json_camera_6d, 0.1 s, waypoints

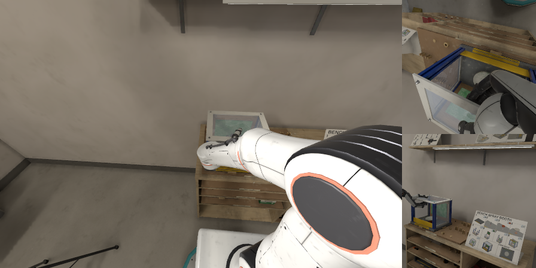R 198 4 763, 49 -67 56, 13 70 70, 26, tips 21 43 176, 30 90 178, 5 91 178, -18 91 173, -39 94 155. Base. Camera 821, 0 -72 -69
{"arm": {"position": [0.198, 0.004, 0.763], "rotation": [0.862, 0.268, -0.430, 0.135, 0.696, 0.705], "gripper": 0.026, "thumb": [0.021, 0.043, 0.176], "index": [0.030, 0.090, 0.178], "middle": [0.005, 0.091, 0.178], "ring": [-0.018, 0.091, 0.173], "little": [-0.039, 0.094, 0.155]}, "base": [0.000, 0.000, 0.000]}

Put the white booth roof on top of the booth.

{"arm": {"position": [0.183, 0.025, 0.739], "rotation": [0.868, 0.262, -0.422, 0.134, 0.694, 0.707], "gripper": 0.027, "thumb": [0.021, 0.043, 0.176], "index": [0.030, 0.090, 0.178], "middle": [0.005, 0.091, 0.178], "ring": [-0.018, 0.091, 0.173], "little": [-0.039, 0.094, 0.155]}, "base": [0.000, 0.000, 0.000]}
